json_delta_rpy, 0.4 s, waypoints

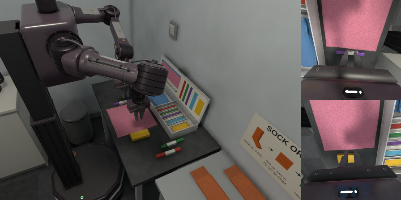R 337 -205 92, 0 0 -100, 100 -1 0, 17. L 337 3 92, 0 0 -100, -100 0 0, 17. Base. Camera 56 -884 847, 34 68 -65, 90 -43 3

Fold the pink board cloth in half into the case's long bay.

{"right": {"position": {"x": -4.5, "y": -4.3, "z": -0.3}, "rotation": {"roll": -0.2, "pitch": 0.2, "yaw": 0.0}}, "left": {"position": {"x": -5.3, "y": -2.8, "z": -0.6}, "rotation": {"roll": -0.3, "pitch": 0.2, "yaw": 0.0}}}
